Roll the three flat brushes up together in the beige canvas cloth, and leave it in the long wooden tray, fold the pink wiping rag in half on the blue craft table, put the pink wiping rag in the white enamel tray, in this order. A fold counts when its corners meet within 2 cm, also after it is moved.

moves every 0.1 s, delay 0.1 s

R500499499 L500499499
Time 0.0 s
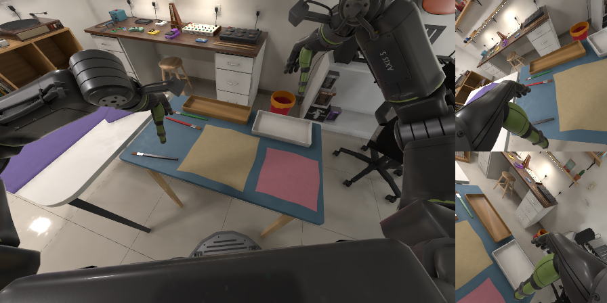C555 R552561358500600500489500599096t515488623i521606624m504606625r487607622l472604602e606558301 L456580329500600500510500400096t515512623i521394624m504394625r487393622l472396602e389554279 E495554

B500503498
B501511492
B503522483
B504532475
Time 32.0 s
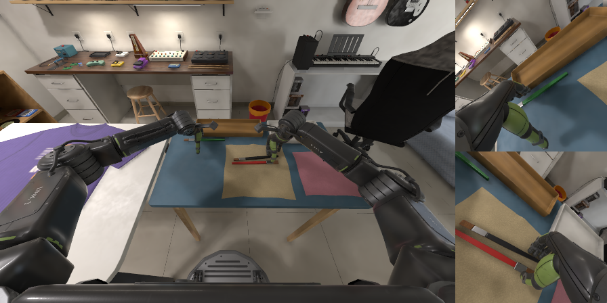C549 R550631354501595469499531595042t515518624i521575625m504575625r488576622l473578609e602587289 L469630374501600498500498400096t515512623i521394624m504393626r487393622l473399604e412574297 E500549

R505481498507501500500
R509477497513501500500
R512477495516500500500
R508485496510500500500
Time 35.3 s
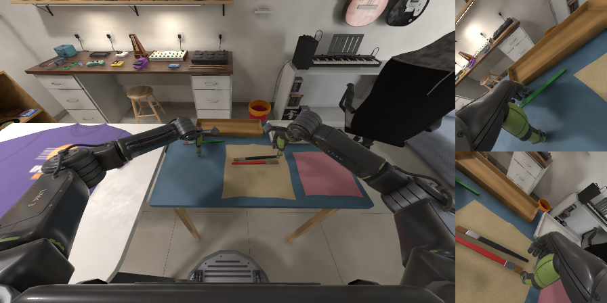C549 R554622354500599489501511599042t515518624i521575625m504575625r488576622l473578609e610585283 L469634372500600499501499400082t515501624i521406626m504404625r487404622l473410609e411577296 E500549

L499495500t500487500i500511500m500512500r500512500l500511500
L499495503t500487500i500511500m500512500r500512500l500511500
L500497503t500489500i500512500m500512500r500512500l500512500
L500498502t500490500i500512500m500512500r500512500l500504500
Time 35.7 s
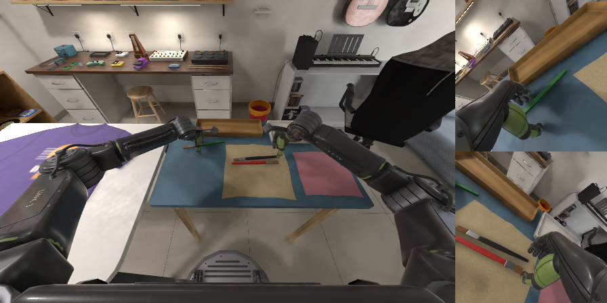C549 R554622354500599489501511599042t515518624i521575625m504575625r488576622l473578609e610585283 L469633372500600498501498400049t515484624i521421626m504420625r487421622l473427609e411577296 E500549

L500498502t500491500i500513500m500512500r500512500l500505500
L500499503t500490500i500506500m500510500r500505500
L500499503t500497500i500505500m500505500r500505500
L500499502t500496500m500503500
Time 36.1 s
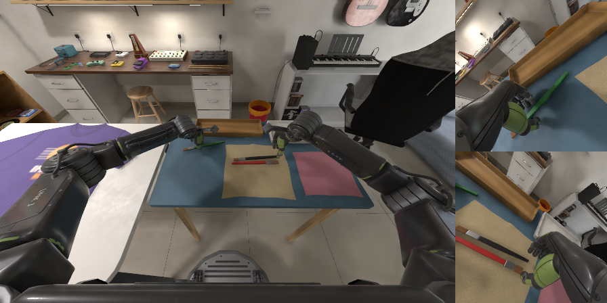C549 R554622354500599489501511599042t515518624i521575625m504575625r488576622l473578609e610585283 L470633373500600498501498400026t515474624i521434626m504433625r487433622l473433609e412577297 E500549

L500498502t500498499i500504499
L499499502t501493498i500504498m500502499
L499499503t500499500i501500500m500501500
L500499502i500498501
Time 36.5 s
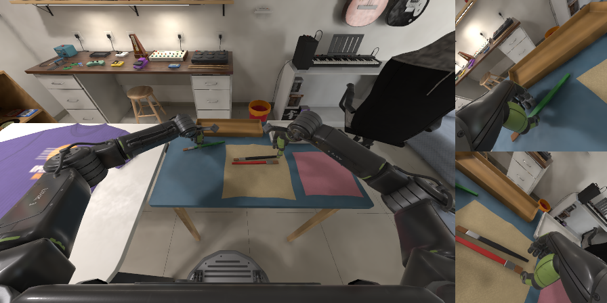C549 R554622354500599489501511599042t515518624i521575625m504575625r488576622l473578609e610585283 L469633375500600498501498400016t515468623i521439624m504436625r487435622l473434609e413577297 E500549

L500498502
L500499502i500499500
L500499503
L500499502
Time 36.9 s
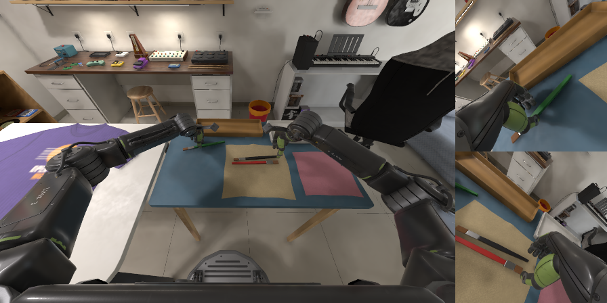C549 R554622354500599489501511599042t515518624i521575625m504575625r488576622l473578609e610585283 L470633376500600498501498400019t515470624i521436625m504437625r487435622l473434609e414577298 E500549

L500499502
L499499502
L499499502
L499499502
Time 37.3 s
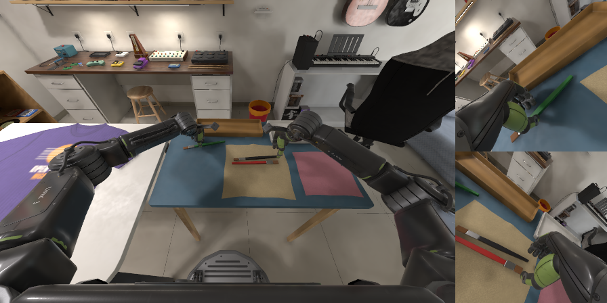C549 R554622354500599489501511599042t515518624i521575625m504575625r488576622l473578609e610585283 L470633377501600498501498400019t515471624i521436625m504437625r487435622l473434609e415577298 E500549

L500499502
L500499503
L500499503
L499499502
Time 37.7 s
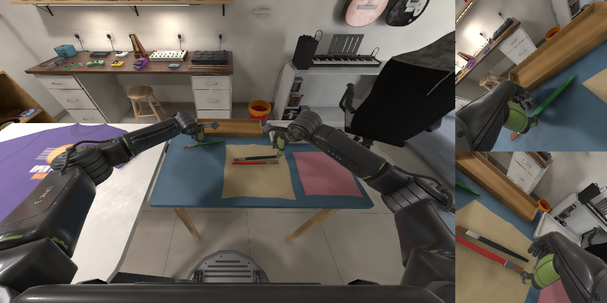C549 R554622354500599489501511599042t515518624i521575625m504575625r488576622l473578609e610585283 L469633379500600498501498400019t515471624i521436625m504437625r487435622l473434609e416576299 E500549

L500499501
L500500502
L500501502
L499503501
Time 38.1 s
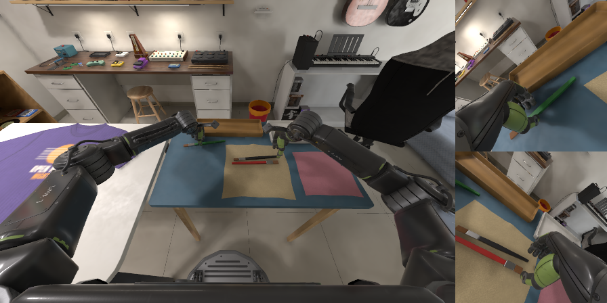C549 R554622354500599489501511599042t515518624i521575625m504575625r488576622l473578609e610585283 L470633380501600498501498400019t515471624i521436625m504437625r487435622l473434609e417576299 E500549

L499503500
L499502499
hold
Lm500499500
